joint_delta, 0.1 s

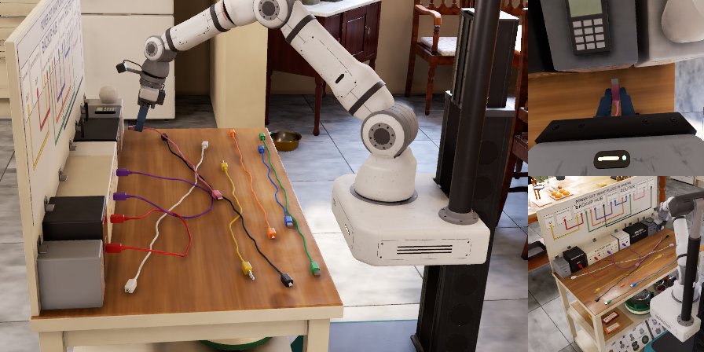R joints 33 44 75 12 48 -41, 666 -351 814, 28 0 -96, 1 -100 0, 14. Torso joints 347. Base. Camera 555 1654 1471, -11 -92 -37, -99 11 3

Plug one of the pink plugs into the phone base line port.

R501504499503495487486 B500500500
